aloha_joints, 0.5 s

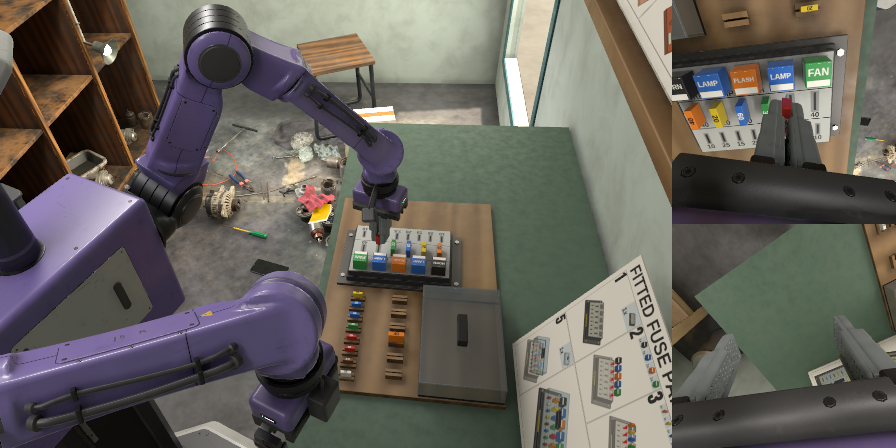R joints 140 6 55 78 115 98 -158, 489 2 293, 0 0 -100, 0 100 0, 94. L joints 159 12 -39 118 18 -46 59, 358 486 117, -1 0 -100, -100 -4 1, 8. Torso joints 748. Base. Camera 701 -223 905, -39 61 -69, 88 47 -7
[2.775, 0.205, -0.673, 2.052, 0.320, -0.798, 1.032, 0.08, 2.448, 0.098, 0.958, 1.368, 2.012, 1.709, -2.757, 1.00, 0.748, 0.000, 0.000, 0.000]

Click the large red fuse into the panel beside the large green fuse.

[2.681, 0.249, -0.714, 2.054, 0.399, -0.691, 1.146, 0.00, 2.448, 0.098, 0.957, 1.368, 2.012, 1.709, -2.757, 1.00, 0.748, 0.000, 0.000, 0.000]
